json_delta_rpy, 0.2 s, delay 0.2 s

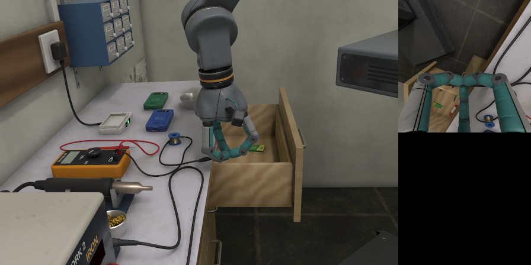R 242 441 205, -3 -9 -100, 80 60 -8, 4, tips 0 -10 131, 6 2 131, -12 6 131. Camera -267 898 552, 73 -56 -39, -63 -77 -7

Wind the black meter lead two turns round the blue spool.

{"arm": {"position": {"x": 15.7, "y": -16.7, "z": -0.5}, "rotation": {"roll": 0.1, "pitch": 0.0, "yaw": 7.5}, "grip": 0.00}}
